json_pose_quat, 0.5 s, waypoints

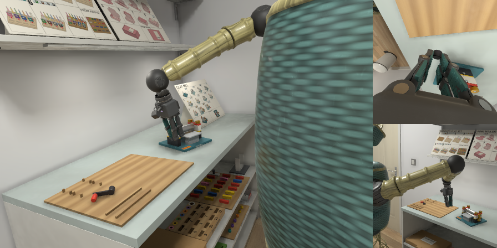R 699 -98 113, -1 -27 -96, 100 -1 0, 19. Base. Camera -102 480 395, 76 -60 -24, -63 -77 -7
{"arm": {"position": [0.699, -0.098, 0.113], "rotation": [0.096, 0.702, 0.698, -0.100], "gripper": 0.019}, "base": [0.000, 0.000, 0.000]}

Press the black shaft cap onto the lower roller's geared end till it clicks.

{"arm": {"position": [0.787, -0.281, 0.141], "rotation": [-0.115, 0.684, 0.712, 0.107], "gripper": 0.000}}
